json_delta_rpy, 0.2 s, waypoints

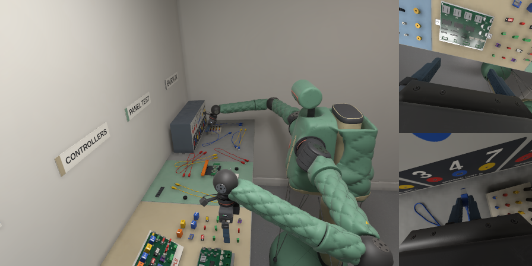R 794 -651 74, 43 0 -90, 0 -100 0, 15. L 455 699 256, 0 0 -100, 0 -100 0, 110. Base. Camera 341 1438 987, 23 -89 -40, -97 -20 -10

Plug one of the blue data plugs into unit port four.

{"right": {"position": {"x": 17.9, "y": 0.0, "z": -0.1}, "rotation": {"roll": 0.1, "pitch": 0.2, "yaw": -0.2}, "grip": 0.00}, "left": {"position": {"x": 0.4, "y": 0.4, "z": -0.5}}, "base": {"forward": 0.6, "left": 0.7, "turn_left": 0.0}}
